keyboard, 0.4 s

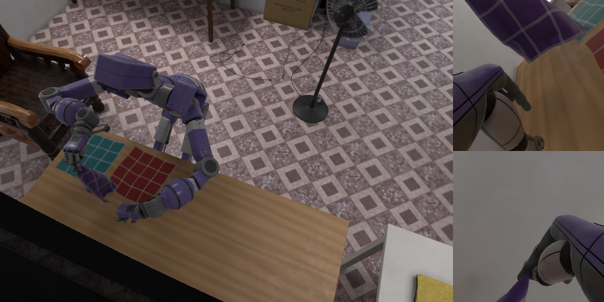R -558 1036 535, -7 62 -78, -5 -78 -62, 0, tips 5 51 121, 19 37 120, 6 46 63, -10 43 56. L -416 1278 424, -30 93 -18, 93 25 -25, 25, tips 15 -19 124, 15 -75 126, 7 -43 74, -10 -40 66. Base. Camera 2184, 1 86 52, 100 -1 0

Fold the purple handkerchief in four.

R> d7 r16 w4 k3 q1 L> x1
